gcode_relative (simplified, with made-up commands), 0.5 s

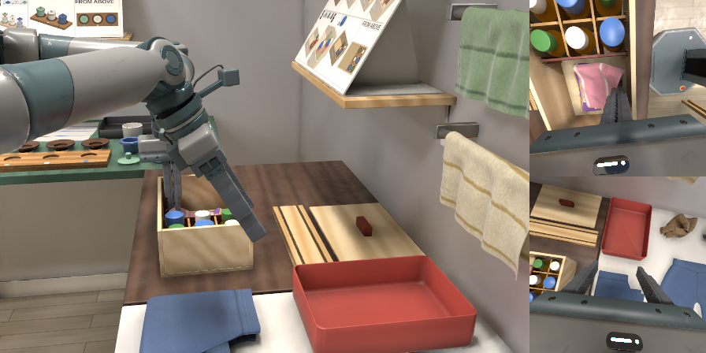R 594 -398 191, 50 0 -87, 0 -100 0, 90. L 486 -33 54, 0 0 -100, -100 -6 0, 2. Base. Camera 476 -1122 532, 18 92 -35, 98 -19 0

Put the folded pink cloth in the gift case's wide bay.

T2 G91 G1 X1.7 Y0.2 Z-4.3 A0.0 B0.0 C0.0 S0.0
